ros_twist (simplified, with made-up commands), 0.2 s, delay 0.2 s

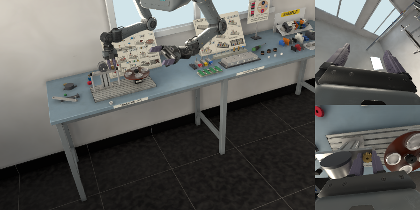R 280 -279 979, 0 0 -100, -91 42 0, 26. L 422 290 1242, 96 -6 28, 18 90 -40, 94. Base. Camera 1477 1243 1871, -61 -58 -55, -64 76 -9

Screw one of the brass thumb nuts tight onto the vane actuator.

right_twist: {linear: {x: 0.000, y: 0.000, z: 0.000}, angular: {x: 0.00, y: 0.01, z: -2.07}}
right_gripper: {position: 0.000}
left_twist: {linear: {x: 0.000, y: 0.000, z: 0.000}, angular: {x: 0.00, y: 0.00, z: 0.00}}
left_gripper: {position: 0.094}
cmd_vel: {linear: {x: 0.000, y: 0.000}, angular: {z: 0.00}}
